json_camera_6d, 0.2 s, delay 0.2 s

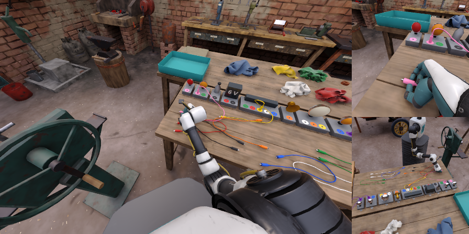R 44 -25 788, -50 35 79, 42 -70 58, 3, tips 18 33 105, 18 58 107, 6 44 67, -10 42 60, -22 40 54. Base. Camera 1391, 3 -63 -77
{"arm": {"position": [0.044, -0.025, 0.788], "rotation": [-0.758, -0.620, -0.200, 0.419, -0.700, 0.579], "gripper": 0.003, "thumb": [0.018, 0.033, 0.105], "index": [0.018, 0.058, 0.107], "middle": [0.006, 0.044, 0.067], "ring": [-0.010, 0.042, 0.060], "little": [-0.022, 0.040, 0.054]}, "base": [0.000, 0.000, 0.000]}

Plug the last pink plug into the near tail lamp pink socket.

{"arm": {"position": [0.040, -0.045, 0.779], "rotation": [-0.792, -0.575, -0.204, 0.388, -0.732, 0.560], "gripper": 0.000, "thumb": [0.018, 0.037, 0.104], "index": [0.019, 0.053, 0.105], "middle": [0.006, 0.044, 0.065], "ring": [-0.011, 0.042, 0.058], "little": [-0.022, 0.041, 0.053]}, "base": [0.000, 0.000, -0.001]}
